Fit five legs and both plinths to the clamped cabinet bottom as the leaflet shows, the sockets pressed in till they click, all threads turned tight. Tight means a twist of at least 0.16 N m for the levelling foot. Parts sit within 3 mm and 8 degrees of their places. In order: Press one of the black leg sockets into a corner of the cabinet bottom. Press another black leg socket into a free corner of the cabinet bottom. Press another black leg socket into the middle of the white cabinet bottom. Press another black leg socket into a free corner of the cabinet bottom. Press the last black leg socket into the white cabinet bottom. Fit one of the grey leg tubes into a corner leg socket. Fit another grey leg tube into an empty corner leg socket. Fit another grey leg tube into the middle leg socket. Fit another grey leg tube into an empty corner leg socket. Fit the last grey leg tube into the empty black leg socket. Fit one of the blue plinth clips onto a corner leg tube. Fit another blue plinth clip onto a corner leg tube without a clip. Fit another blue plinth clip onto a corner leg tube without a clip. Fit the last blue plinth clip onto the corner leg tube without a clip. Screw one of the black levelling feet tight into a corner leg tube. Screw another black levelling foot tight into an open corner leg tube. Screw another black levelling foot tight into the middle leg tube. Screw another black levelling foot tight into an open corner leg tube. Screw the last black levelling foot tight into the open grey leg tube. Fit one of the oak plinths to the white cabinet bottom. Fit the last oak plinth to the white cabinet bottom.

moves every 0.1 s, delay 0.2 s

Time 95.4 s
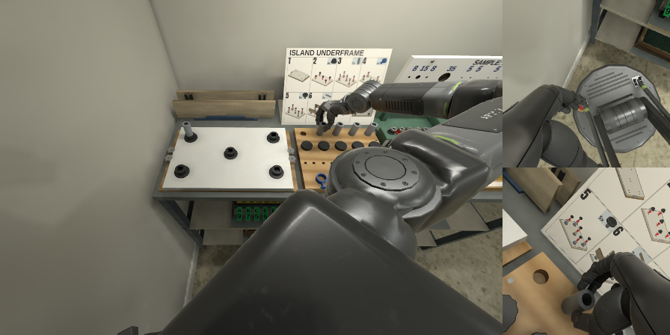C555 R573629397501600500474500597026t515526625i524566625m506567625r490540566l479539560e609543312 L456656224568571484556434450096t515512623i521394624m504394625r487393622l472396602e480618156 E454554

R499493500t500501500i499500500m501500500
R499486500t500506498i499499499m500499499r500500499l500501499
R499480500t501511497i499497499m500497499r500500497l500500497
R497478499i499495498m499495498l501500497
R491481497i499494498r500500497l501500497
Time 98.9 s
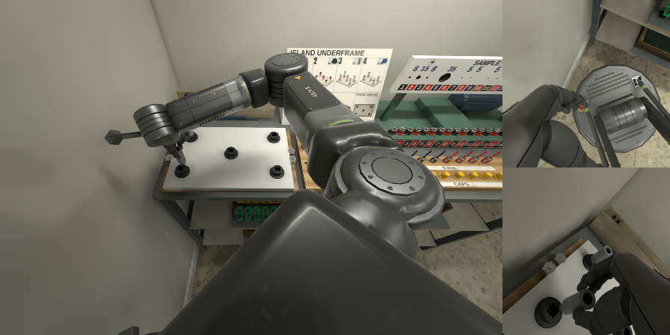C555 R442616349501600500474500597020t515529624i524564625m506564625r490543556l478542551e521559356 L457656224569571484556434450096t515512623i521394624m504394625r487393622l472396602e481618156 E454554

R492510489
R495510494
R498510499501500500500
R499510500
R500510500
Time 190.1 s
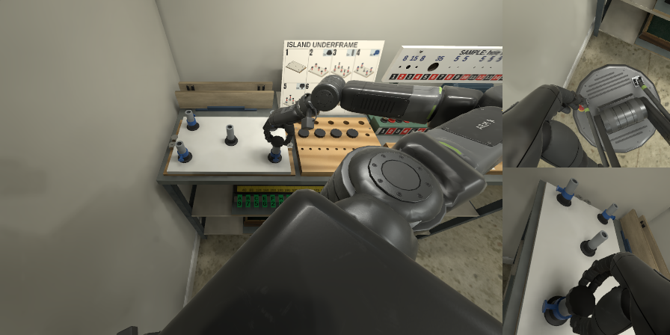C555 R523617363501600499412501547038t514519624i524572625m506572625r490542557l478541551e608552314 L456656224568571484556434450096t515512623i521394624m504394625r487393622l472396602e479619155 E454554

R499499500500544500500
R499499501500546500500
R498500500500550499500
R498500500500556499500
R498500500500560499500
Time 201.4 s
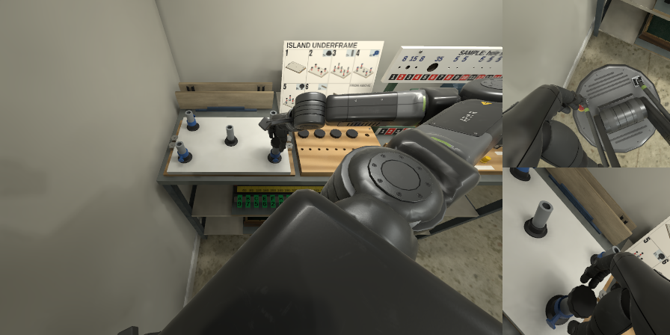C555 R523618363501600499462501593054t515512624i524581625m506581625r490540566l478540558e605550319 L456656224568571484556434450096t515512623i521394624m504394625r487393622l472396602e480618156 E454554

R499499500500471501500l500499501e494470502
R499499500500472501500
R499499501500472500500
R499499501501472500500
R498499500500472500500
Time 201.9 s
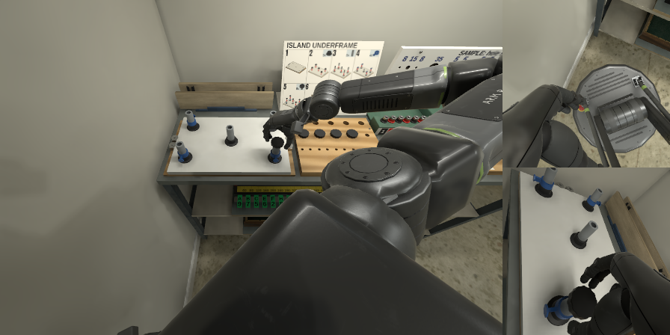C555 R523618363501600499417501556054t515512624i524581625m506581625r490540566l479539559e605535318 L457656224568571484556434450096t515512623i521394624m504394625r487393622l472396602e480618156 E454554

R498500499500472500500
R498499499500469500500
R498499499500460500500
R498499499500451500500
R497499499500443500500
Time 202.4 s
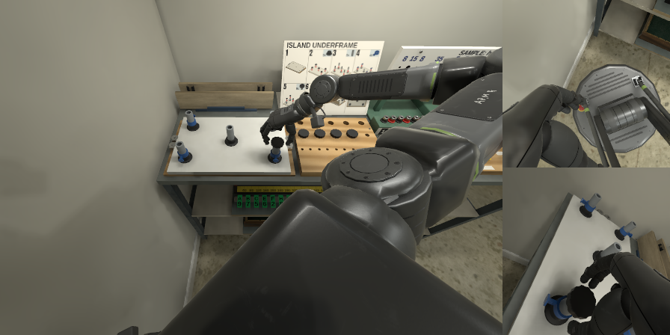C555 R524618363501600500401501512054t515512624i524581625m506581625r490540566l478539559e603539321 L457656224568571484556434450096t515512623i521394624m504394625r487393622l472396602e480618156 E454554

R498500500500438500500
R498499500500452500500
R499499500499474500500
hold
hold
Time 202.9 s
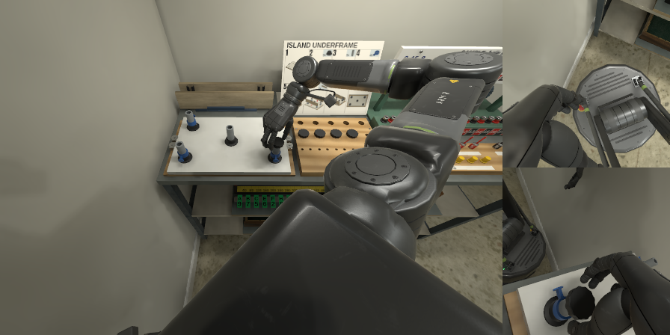C555 R523617363500600500428500431054t515512624i524581625m506581625r490540566l478539559e593548334 L457656224569571484556434450096t515512623i521394624m504394625r487393622l472396602e480618155 E454554

hold
Rt500504500i500496500m500497500
R498500500500501499500t500505500i500495500m500495500
R498500500t500505500i500495500
R499500500501501500500t500505500i500495500m500496500
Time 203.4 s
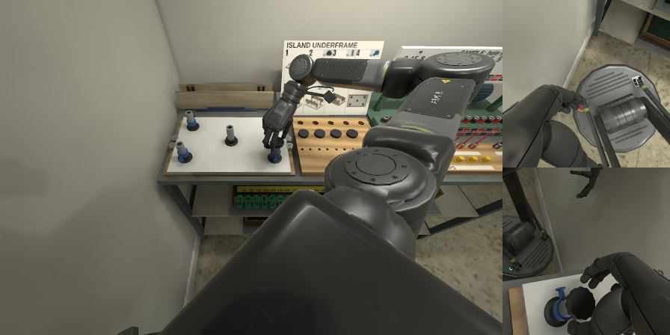C555 R523617363500600500432500427053t515512624i524580626m506580625r490540566l478539559e592549336 L457656224568571484556434450096t515512623i521394624m504394625r487393622l472396602e480618156 E454554

Rt500504500i500494500m500496501
R499499499500501500500t500504500i500494500m500496501
R498499500500502500500t500499500i500499500m500495500
R498499500500505500500t500502500i499498500m500499500
R499500500500514500500t501509499i499495499m500497499r500500499l501500499
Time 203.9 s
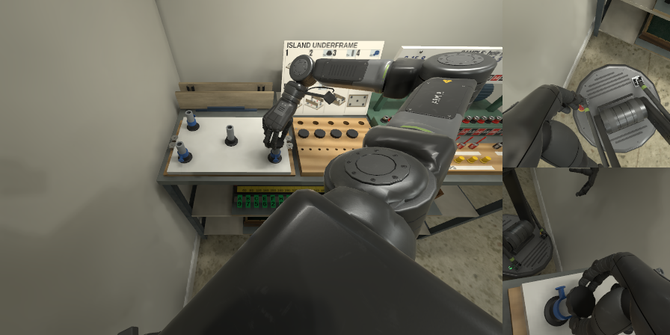C555 R523617363500600500431501428041t515517625i524573626m506574626r490540566l478539559e592549335 L457656224568571484556434450096t515512623i521394624m504394625r487393622l472396602e480618156 E454554

R499500500500526500500t501517497i499492498m500495498r500500497l501500497
R499500500500542499500t502515497i499493498
R499499500500553500500t502515497i499493498m500494498r500500497
R499499500500552500500t503516497i499491499m500493498r500500497l501500498e521481470
R499499501500547500500t503518497m499492498l501501498
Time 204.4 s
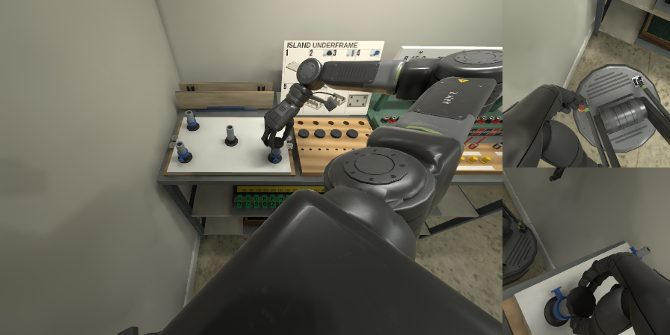C555 R523618363501600500411501454038t514518624i524572625m506572625r490540564l479539557e597545330 L457656224569571484556434450096t515512623i521394624m504394625r487393622l472396602e480618155 E454554

R498499501500542500500t503519496i499489498m499491497r500500497l500501498
R499499501501536500500r500500497l500500498
R499499500501531500500l500500498
R498499500500527500500t503519496m500491498r500501498l500501498
R498499500499526500500e502497496
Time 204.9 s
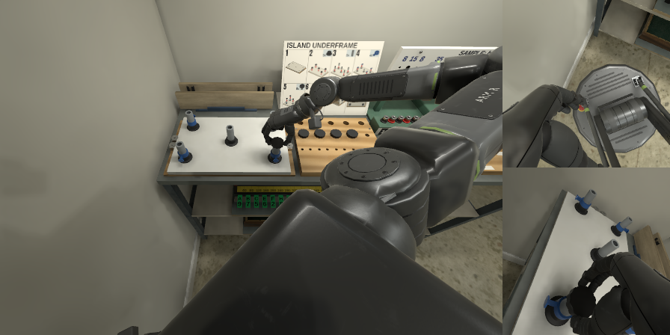C555 R523618363501600500404501529038t514519624i524572626m506572625r490540560l479540554e604535320 L457656224568571484556434450096t515512623i521394624m504394625r487393622l472396602e480618156 E454554

R498499500499527500500e506513494
R499500500500533500500r499501499l500501499e509523493
R499500500500538499500
R499500500500542499500
R499500501500549499500t504519496r500501499
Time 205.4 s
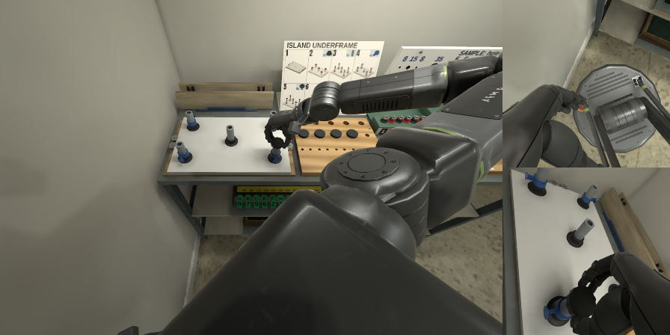C555 R523618363500600499427501568038t514519624i525571626m506572625r490541558l479541552e605536317 L457656224568571484556434450096t515512623i521394624m504394625r487393622l472396602e480618156 E454554

R499500501500556500500
R499501500500561500500
R499501500499562499500
R499501499499558499500
R499501499499552498500
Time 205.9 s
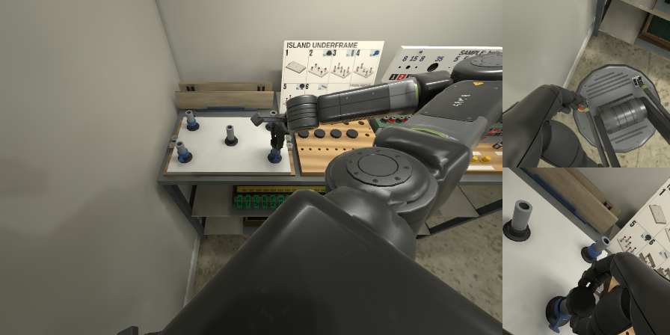C555 R523618364498600500502500600038t515519624i525571626m506572625r490542556l478542551e598546329 L457656224568571484556434450096t515512623i521394624m504394625r487393622l472396602e480618156 E454554

R499501499499544498500e466512527
R499501499499537499500
R499501498499529499500t508519496r500501499
R500501498499522499500
R499501499499514499500t511519496i497490498
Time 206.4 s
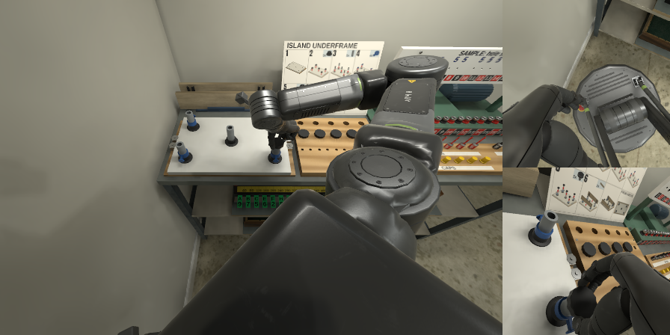C555 R524618364499600501574500568037t510519624i525571625m506572625r490542556l478542551e581554344 L457657224568571484556434450096t515512623i521394624m504394625r487393622l472396602e480618156 E454554

R499501499
hold
Rt512519497m499490497
hold
R499501499499503500500t513519496
R499501499499506500500
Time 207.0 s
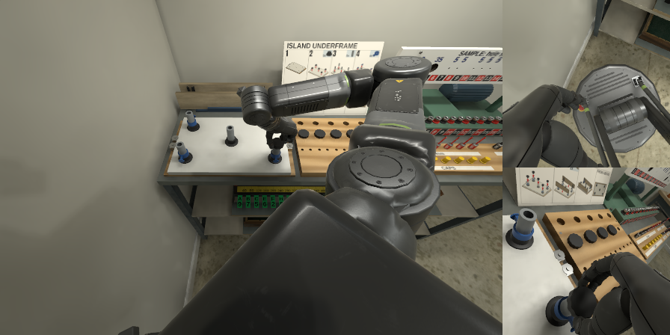C555 R524619363500600501586500551037t511519624i525571626m506573626r490543556l478542551e577555346 L457657224568571484556434450096t515512623i521394624m504394625r487393622l472396602e480618156 E454554

R499501499499508500500
R499501499499508500500
R499501499499507500500
hold
hold
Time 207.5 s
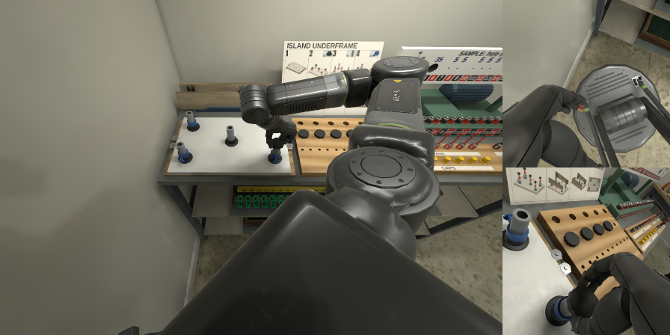C555 R524619363499600501589500545037t512519624i525571626m506573626r490543556l478542551e576556347 L457657224568571484556434450096t515512623i521394624m504394625r487393622l472396602e480618156 E454554

Rt511516497i497491498m500492498
Rt504506499i499496499m500497499
Rt500499500i500501500m500501500
R498498500t500499500
R498490500t500498500i500501500m500502500e502495500
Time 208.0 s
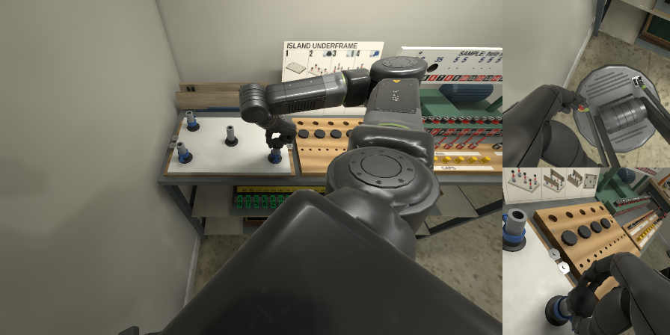C555 R524619363500600501591500542038t512519624i525572626m506572625r490543556l478542551e576556347 L457657224568571484556434450096t515512623i521394624m504394625r487393622l472396602e480618156 E454554

R498481500t501498500i500502500m500503500e503489500
R499476500t501495500i500506500m500505500r500500501l500500501e502482500 Le500500499
R499478500t502493500i499510500m500508500r500500503e502482500
R499487500t502495500i499507500r500499504l501498505e501488500
R499495500t502498500r500498507l500499503e502495500
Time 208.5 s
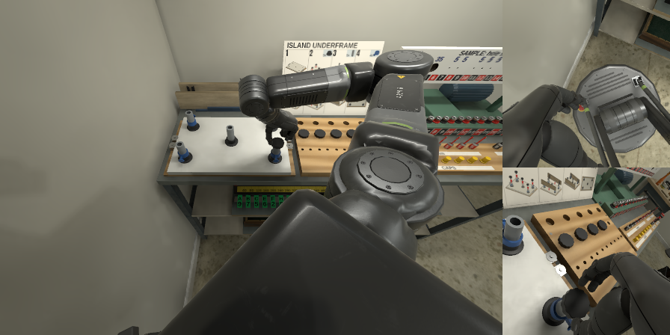C555 R524613363499600500591500541045t512515624i525575626m506576626r490543556l478542551e576552347 L457656224568571484556434450096t515512623i521394624m504394625r487393622l472396602e480618155 E454554

Rr500499504e500497501
Rr500501503l501498503
Rt501500500r500500502
Ri499500500l501499504
Rl500500502 B503498500
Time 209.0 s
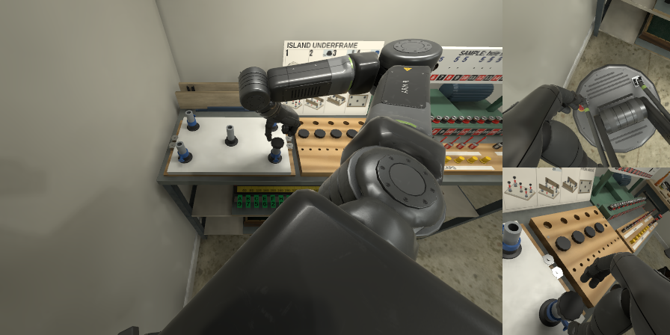C555 R524610363499600500591501541056t514511624i524582626m506582626r490541563l478540556e576548347 L457656224568571484556434450096t515512623i521394624m504394625r487393622l472396602e480618155 E454554

Rr500499502 B512491500
B525481500
B536472500
B543466500
B546464500
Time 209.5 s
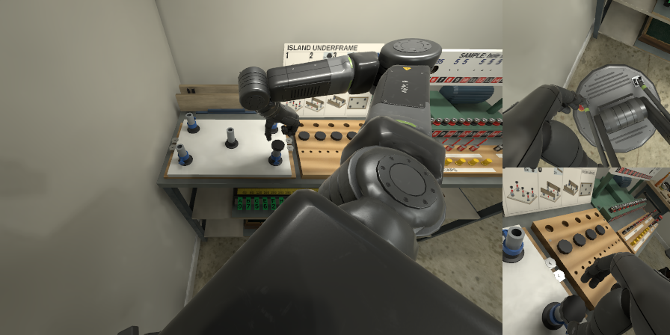C554 R524609364499600501591500541056t515511624i523582626m506582626r490540566l479539559e576548350 L456657226568571484556435449096t515512623i521394624m504394625r487393622l472396602e479619159 E454554

B543467500
B534474500
B522484500
B509494500
hold
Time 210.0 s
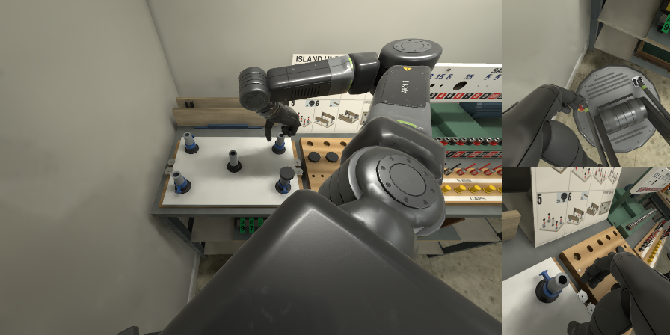C555 R524610362500600499591501541056t515511624i523582626m506582626r490540566l479539559e577548345 L457656223569571483556434450096t515512623i521394624m504394625r487393622l472396602e480618153 E454554

hold
hold
hold
hold
hold
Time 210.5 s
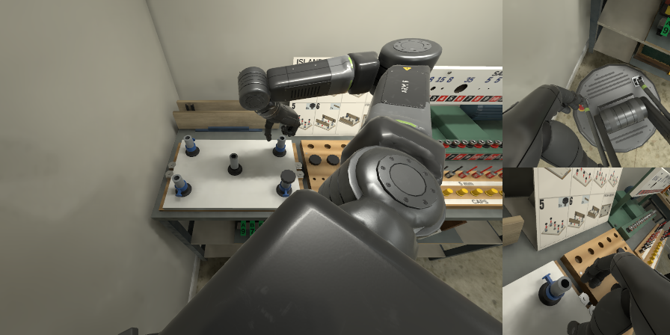C554 R524609363499600501591500541056t515511624i523582626m506582626r490540566l479539559e576548348 L457656224568571484556434450096t515512623i521394624m504394625r487393622l472396602e480618156 E454554

hold
hold
hold
hold
R506499503500496500500t500498500i500502500m500502500
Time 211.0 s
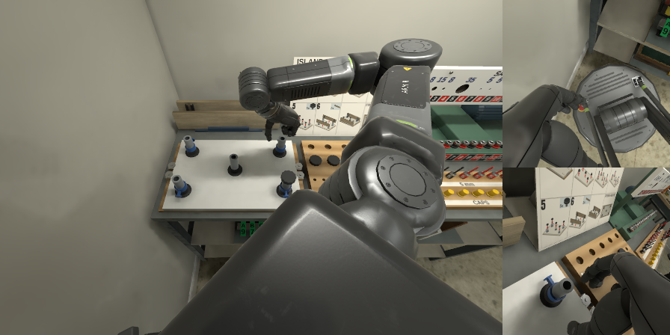C555 R524610363499600500591500541056t515511624i523582626m506582626r490540566l479539559e576548347 L457656224569571484556434450096t515512623i521394624m504394625r487393622l472396602e480618155 E454554

R515498505500490500500
R529500507500482500500
R541504509500474500500
R553509509500467500500
R560512509500462500500
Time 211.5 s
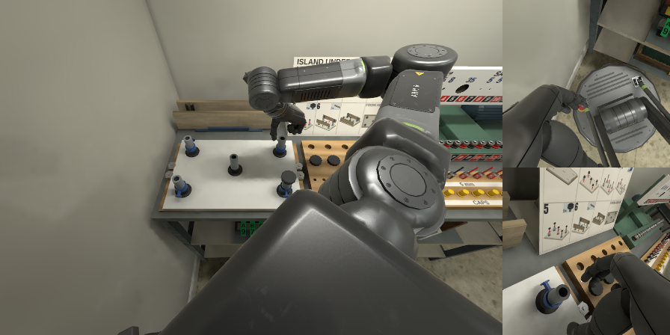C555 R530609365499600500585501552059t515509624i523584626m506584625r490540566l479539559e584549342 L457656224569571484556434450096t515512623i521394624m504394625r487393622l472396602e480618155 E454554

R563513506501459500500e561508399
R564514504501458499500e547501395
R564515501501457500500
R563515499501458500500
R552511498502466500500
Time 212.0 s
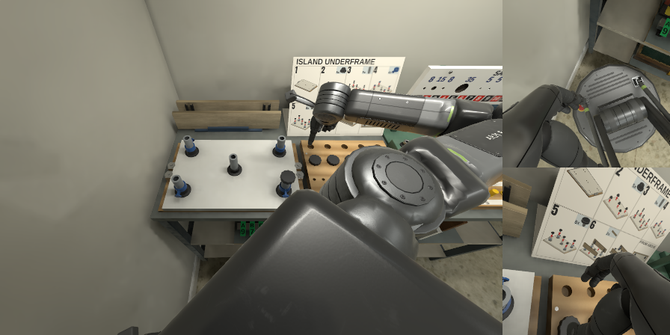C555 R558616369499600499540502592060t515509624i523584626m506584625r490540566l479539559e613553303 L456656224568571484556434450096t515512623i521394624m504394625r487393622l472396602e479618156 E454554

R539509497502474500500
R531508497501478501500e497465491
R529508496500479500500e495461502
R528506497501482500500e495472504
R525505497501485499500e500497495
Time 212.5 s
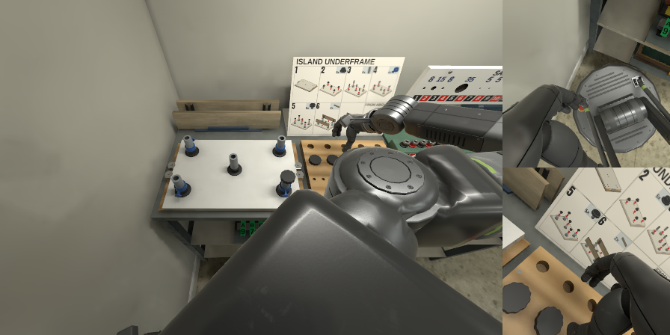C554 R582622368500600499486501599060t515509624i523584626m506584625r490540566l479539559e617540281 L456656224568571484556434450096t515512623i521394624m504394625r487393622l472396602e479618156 E454554

R522505497501486499500e504522485
R520506495500485500500e506538478
R519506494500484500500
R520507494500483500500
R529510491500479499500
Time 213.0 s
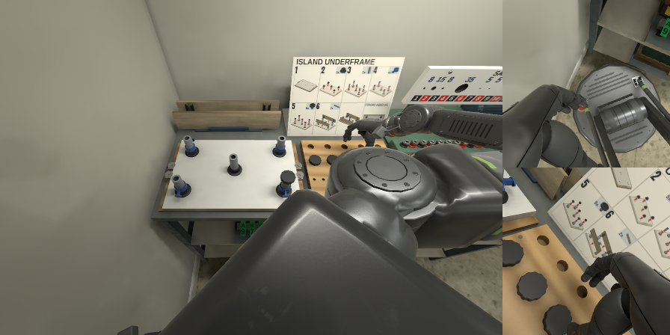C555 R595625366500600500460500592060t515509624i523584626m506584625r490540566l479539559e617540278 L456656224569571484556434450096t515512623i521394624m504394625r487393622l472396602e479618156 E454554

R536513488500474500500
R532513487500476500500
R521510491500483500500
R510506495500491499500
hold
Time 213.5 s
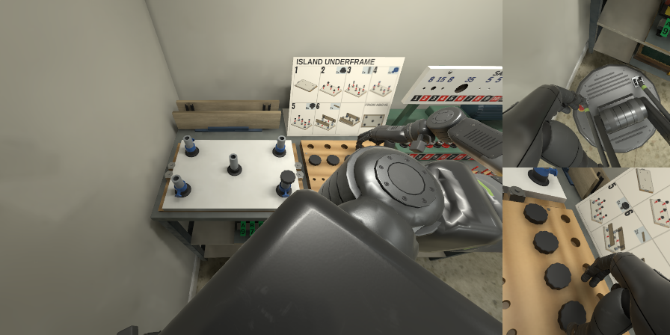C554 R609631361499600500431499573060t515509624i523584626m506584625r490540566l479539559e617560274 L456656224568571484556434450096t515512623i521394624m504394625r487393622l472396602e479618156 E454554

hold
hold
hold
hold
hold
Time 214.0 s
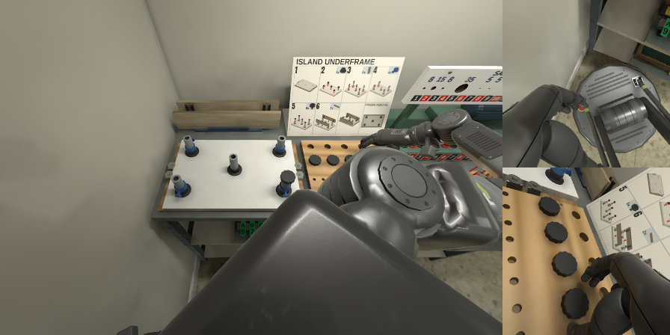C554 R612633360500600500426500567060t515509624i523584626m506584625r490540566l479539559e616562275 L456656224568571484556434450096t515512623i521394624m504394625r487393622l472396602e479618156 E454554

R499498501
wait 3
R498503500t500506500i500496500m500495500
R498508500499501500500
R498512500m500495500
R498511500t500504500i500495500m500495500
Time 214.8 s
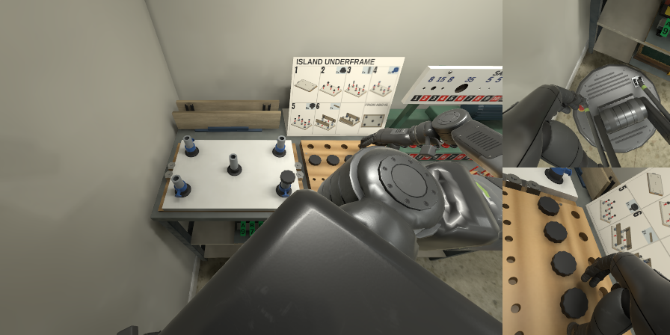C554 R612633360500600500426500567058t515510624i523583626m506584626r490540566l479539559e616562275 L456656224568571484556434450096t515512623i521394624m504394625r487393622l472396602e479618156 E454554

R498506500t500504500i500495500m500495500
Ri500495500m500495500
R499499500500499499500t500504500i500494500m500495500
Rt500504500i500494500m500495500
R499499500500499500500t500499500i500494500m500499500
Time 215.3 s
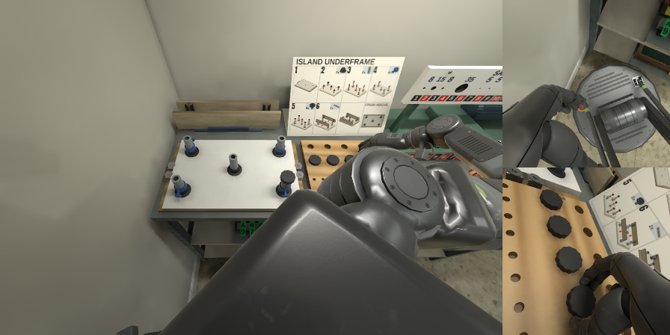C555 R612637360500600499426500567043t515517624i523576626m506575626r490540566l479539559e616564276 L456656224568571484556434450096t515512623i521394624m504394625r487393622l472396602e479618156 E454554

R499498500500499500500t500504499i500497499m500498499
R499491500t501512498i500495498m500495498r500500498l500501498
R499483500t502519496i499493498m500492497r500500497l501500497
R498475499t502519496i499492498
R497472499i499491499m500491498r500500497l501501497
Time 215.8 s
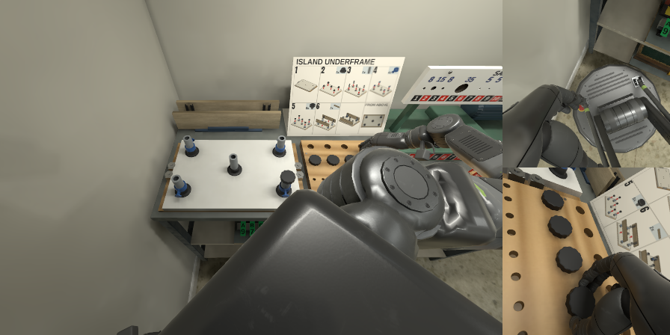C555 R612637360500600500425500566039t515518624i524572625m506572625r490540566l479539559e616564276 L456656224568571484556434450096t515512623i521394624m504394625r487393622l472396602e479618156 E454554

R492473498500497500500t501518497i499490498r500500497l501500497
R483477497500494500500
R468480495500488500500r500500497l500500498
R454481492500482500500
R442483489500477500500
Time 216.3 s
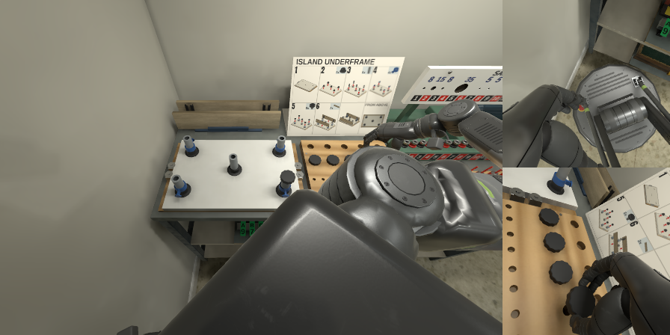C554 R609625360500600500423500563038t515519624i524572625m506572625r491540561l480539554e617558274 L456656224568571484556434450096t515512623i521394624m504394625r487393622l472396602e479618156 E454554

R435484487500475500500r499501498l500501499
R432486486500474500500
R433488487500473501500
R432489487500473501500r500501498l500501499
R432491487499473500500
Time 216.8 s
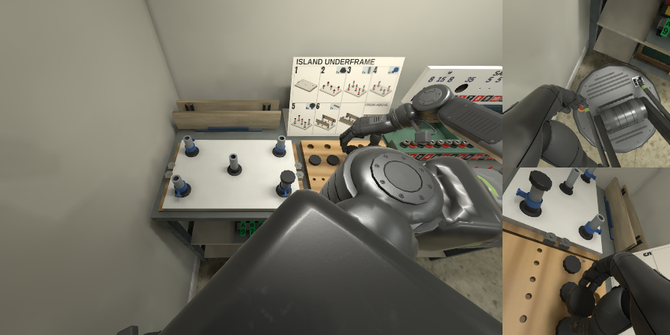C554 R583617354501600500405501532038t515519624i524572625m506572625r490540558l479540552e617554276 L456656224568571484556434450096t515512623i521394624m504394625r487393622l472396602e479618156 E454554

R432491487499474500500
R431492487500473500500
R431492487500473501500r500502499
R431493487500473501500
R431493487499473501500
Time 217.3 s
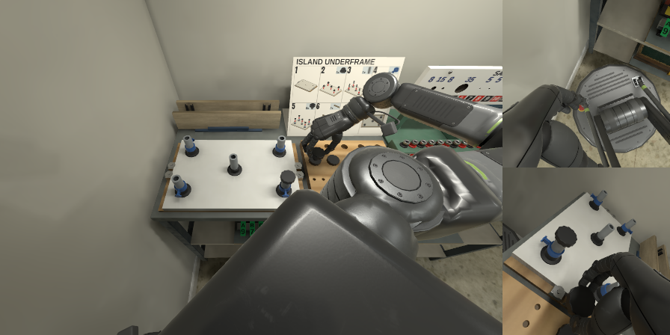C555 R551613348501600500401501487038t515519624i524572625m506572625r490541556l478541551e616552292 L456656224568571484556434450096t515512623i521394624m504394625r487393622l472396602e479618156 E454554

R432494486500473500500
R432494486500473500500
R432494486500474500500
R432494487500474501500
R432495487500474501500
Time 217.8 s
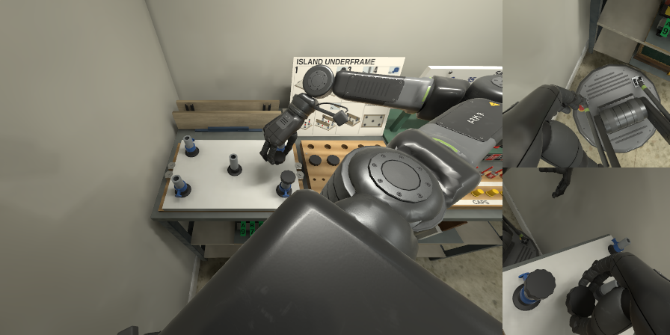C555 R518610341501600500417501444038t515519624i524572625m506572625r490543556l478541551e603551323 L456656224568571484556434450096t515512623i521394624m504394625r487393622l472396602e480618156 E454554

R432496487500473501500
R432496486500473500500e419494546
R432497486500473500500
R431497487500473500500
R431499486500473501500
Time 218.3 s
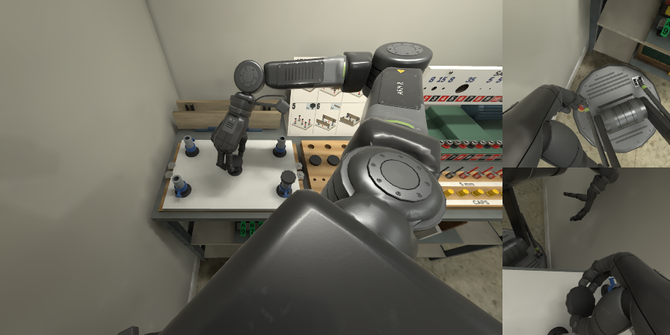C555 R486608334500600500450500414038t515519624i524572625m506572625r490543556l478541551e570550350 L457656224568571484556434450096t515512623i521394624m504394625r487393622l472396602e480618155 E454554

R433499486500474501500
R438500487500476501500e418501499
R445501488500479500500e426500492 Le500500500
R459502492501484500500
R472502494501489501500
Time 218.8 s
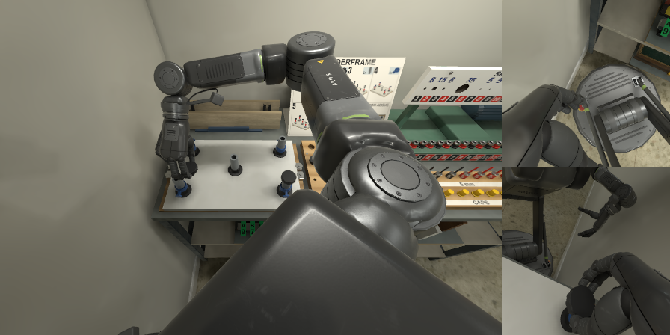C555 R455608327500600500492500400038t515519624i524572625m506572625r490543556l478541551e528549357 L457656224568571484556434450096t515512623i521394624m504394625r487393622l472396602e481618155 E454554

R487504498
R496501499500498500500
hold
hold
hold
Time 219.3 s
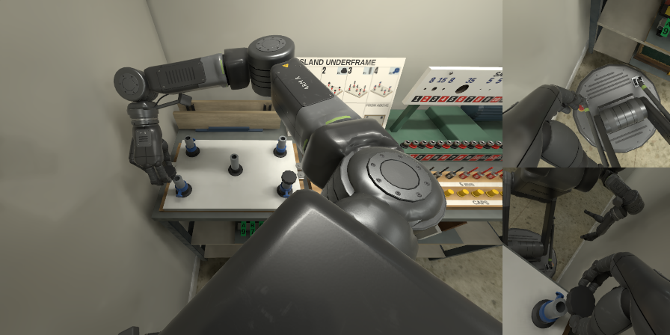C555 R442609325500600500508500400038t515519624i524572625m506572625r490543556l478541551e511551354 L457656224569571484556434450096t515512623i521394624m504394625r487393622l472396602e481618155 E454554

R505503504501500503500
R510507508501500504500
R509510507
R504510503500500501500
R500511500
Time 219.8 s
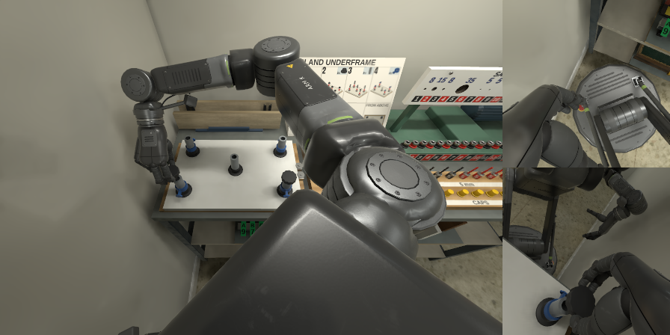C555 R445611327497600501509501400038t515519624i524572625m506572625r490543556l478541551e514551355 L457656224569571484556434450096t515512623i521394624m504394625r487393622l472396602e481618155 E454554

R499512500500502500500
R499509500500510500500
R500504501500521500500e517498504
R500501501500539500500e534493507
R500501501500554500500t503519496
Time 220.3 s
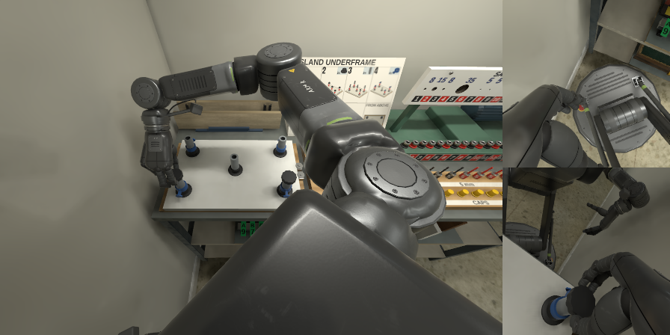C555 R445616327496600501501501400038t515519624i524572625m506572625r490543556l478541551e516554355 L457656224569571484556434450096t515512623i521394624m504394625r487393622l472396602e481618155 E454554

R499501500500557500500
R499500500500550501500e532480502
R499501500500545500500
R499501500500541500500e512474499
R499501500500537500500
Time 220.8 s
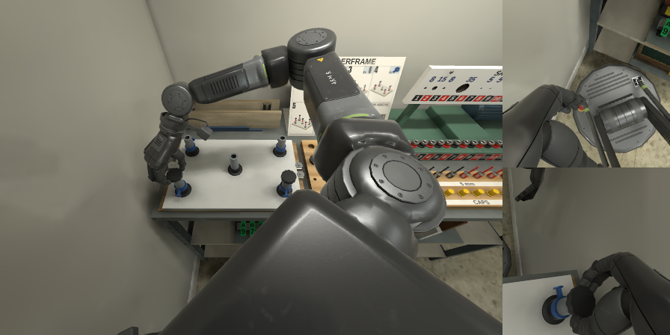C555 R445616327498600504429502430037t515519624i524572625m506572625r490543556l478541551e532549358 L457656224568571484556434450096t515512623i521394624m504394625r487393622l472396602e480618155 E454554

R500501500500535500500e506494500 Le500500500
R500501500500534500500
R500501500499537500500
R499501501500540500500
R499501501500543500500
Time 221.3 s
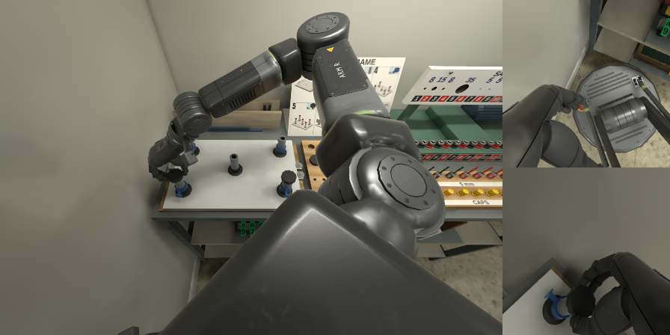C555 R445616327501600504401501484037t515519624i524572625m506572625r490543556l478541551e537543358 L457656224569571484556434450096t515512623i521394624m504394625r487393622l472396602e481618155 E454554

R499501501500549499500
R499501501500557499500e458513497
R499501501500564499500
R499501501501566499500e439511489
R499501501500567499500e440510485
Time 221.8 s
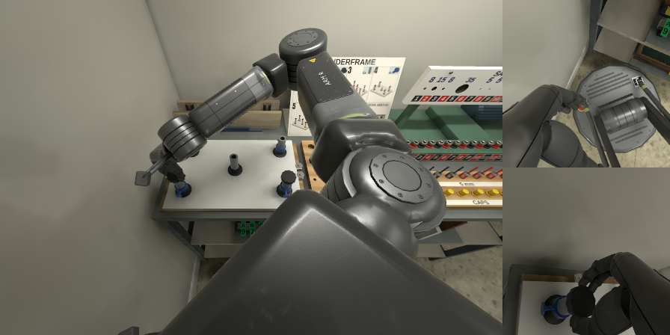C555 R445616327503600502420501560037t515519624i524572625m506572625r490543556l478541551e528549358 L457656224568571484556434450096t515512623i521394624m504394625r487393622l472396602e480618155 E454554

R500501500500565498500e440494480
R500501500500548498500e457487484
R500500500501524498500
hold
Rt504519496i498491498
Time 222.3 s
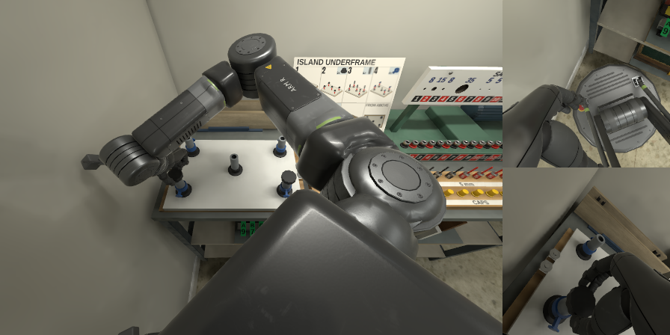C555 R445616328503600499503501600037t515519624i524572625m506572625r490543556l478541551e503549351 L457656224569571484556434450096t515512623i521394624m504394625r487393622l472396602e481618156 E454554

hold
Rt502512498i499495499m500495498
Rt499502500i500499500m500499500e500495500
R500501500500499500500t499499500i501500500m500501500e500491500
R499501500500498500500t499498500i500501500m500502500e500489500
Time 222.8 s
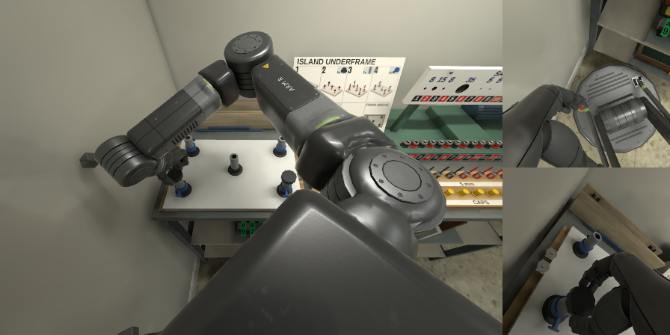C555 R445616327504600499505501600038t516519624i524572625m506572625r490543556l478541551e501548350 L457656224569571484556434450096t515512623i521394624m504394625r487393622l472396602e481618156 E454554

R500501500500494500500t499498500i500502500m500502500e501491500
R499499500500487501500t500498500i500503500m500503500
R500499501500475502500t500494500i500508500m500508500r500498502l500499502
R500499501500458503500t500496500i500507500m500507500r500499504l501497503
R500499501500444502500r500497505l500498505
